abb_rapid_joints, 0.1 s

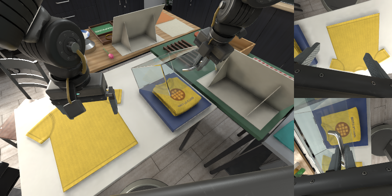R joints 128 42 -115 118 -69 16 50, 504 -259 296, 20 11 -97, -87 -43 -23, 10. L joints 132 18 -101 135 -62 29 -149, 345 110 302, 0 0 -100, 0 100 0, 110. Torso joints 735. Base. Head -8 52. Camera 124 -11 624, 61 -8 -79, -14 -99 0
T_ROB_R: MoveAbsJ [128.1,41.5,-114.5,118.3,-68.6,15.6,50.3], vmax, fine, tool0;
T_ROB_R: g_MoveTo 9.9;
T_ROB_L: MoveAbsJ [131.5,17.6,-101.3,135.5,-61.8,28.6,-148.8], vmax, fine, tool0;
T_ROB_L: g_MoveTo 110.0;
Set_torso [734.6];
Set_base [0.0,0.0,0.0];
Set_head [-7.9,52.0];

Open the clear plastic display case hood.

T_ROB_R: MoveAbsJ [128.7,38.5,-114.7,112.8,-68.7,17.6,48.5], vmax, fine, tool0;
T_ROB_R: g_MoveTo 6.9;
T_ROB_L: MoveAbsJ [131.5,17.6,-101.4,135.2,-61.8,28.7,-149.1], vmax, fine, tool0;
Set_head [-8.0,52.0];
